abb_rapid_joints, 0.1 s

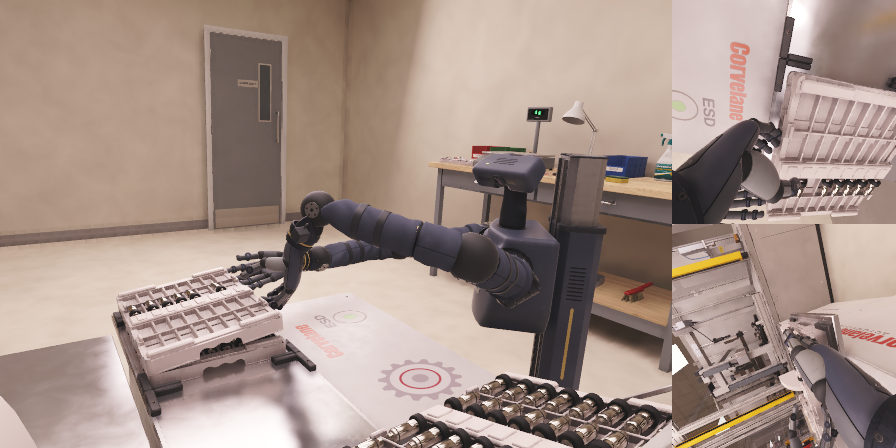R joints 87 -21 -86 31 -129 -9 2, 688 327 848, 13 78 61, 73 34 -60, 30, tips 56 104 74, 27 141 100, 3 156 99, -18 145 97, -40 123 85. L joints -40 119 50 77 105 -72 -165, 627 497 814, 91 7 -41, 40 7 91, 61, tips 15 -17 124, 21 -95 125, 4 -91 125, -12 -86 122, -27 -87 109. Torso joints 300. Camera 260 1369 1158, 21 -95 -21, -97 -22 4
T_ROB_R: MoveAbsJ [87.1,-21.4,-86.4,30.8,-129.3,-8.5,2.2], vmax, fine, tool0;
T_ROB_R: g_MoveTo 30.0;
T_ROB_R: Set_thumb [55.6,103.6,74.2];
T_ROB_R: Set_index [26.6,141.2,99.9];
T_ROB_R: Set_middle [3.2,155.9,99.1];
T_ROB_R: Set_ring [-17.5,144.7,97.3];
T_ROB_R: Set_little [-39.9,122.7,85.4];
T_ROB_L: MoveAbsJ [-39.6,118.9,49.7,76.7,104.8,-72.2,-164.7], vmax, fine, tool0;
T_ROB_L: g_MoveTo 61.3;
T_ROB_L: Set_thumb [15.3,-16.6,124.5];
T_ROB_L: Set_index [20.8,-94.8,125.2];
T_ROB_L: Set_middle [4.4,-91.0,125.3];
T_ROB_L: Set_ring [-12.0,-85.7,121.8];
T_ROB_L: Set_little [-27.4,-87.3,109.2];
Set_torso [300.0];

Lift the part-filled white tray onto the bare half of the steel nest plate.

T_ROB_R: MoveAbsJ [87.0,-21.4,-86.1,30.8,-129.4,-8.7,1.7], vmax, fine, tool0;
T_ROB_R: g_MoveTo 28.3;
T_ROB_R: Set_thumb [55.4,104.1,74.4];
T_ROB_R: Set_index [26.8,142.3,97.9];
T_ROB_R: Set_middle [5.1,152.7,103.1];
T_ROB_R: Set_ring [-17.4,144.9,97.1];
T_ROB_L: MoveAbsJ [-39.5,118.9,49.7,76.8,104.7,-72.3,-164.6], vmax, fine, tool0;
T_ROB_L: g_MoveTo 57.4;
T_ROB_L: Set_thumb [15.0,-13.8,124.3];
T_ROB_L: Set_index [20.8,-86.2,125.7];
T_ROB_L: Set_middle [4.4,-84.5,125.3];
T_ROB_L: Set_ring [-12.0,-81.4,121.7];
T_ROB_L: Set_little [-27.8,-84.7,109.2];
